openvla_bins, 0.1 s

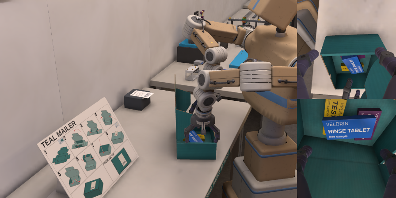R 207 93 1622, -31 92 25, 18 31 -93, 118, tips 0 -68 147, 0 67 147. L 213 164 1449, 5 75 66, -100 0 7, 98, tips 0 57 146, 0 -57 147. Base. Camera 1662, -3 -92 -40

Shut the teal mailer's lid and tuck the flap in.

130 119 133 117 136 124 208 128 130 128 128 124 128 127 129 141 128 128 128 197 128 128 128 128 128 128 128 128 128
